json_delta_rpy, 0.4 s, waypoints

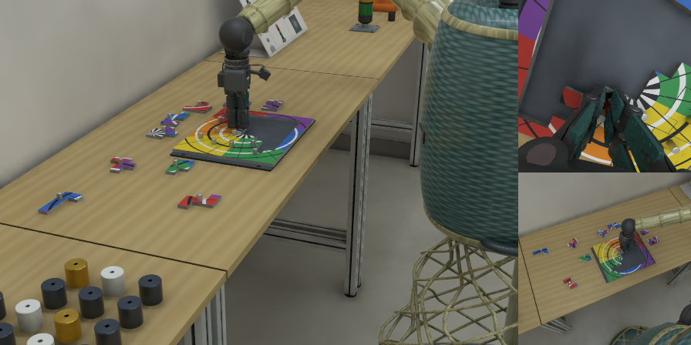R 616 -353 35, 0 1 -100, 16 99 1, 11. Base. Camera 485 1478 747, 4 -90 -43, -100 -4 -1

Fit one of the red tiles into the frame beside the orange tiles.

{"arm": {"position": {"x": 0.0, "y": -0.1, "z": 0.0}, "rotation": {"roll": 0.1, "pitch": -0.1, "yaw": -0.2}, "grip": 0.19}, "base": {"forward": -0.7, "left": 0.0, "turn_left": 0.0}}
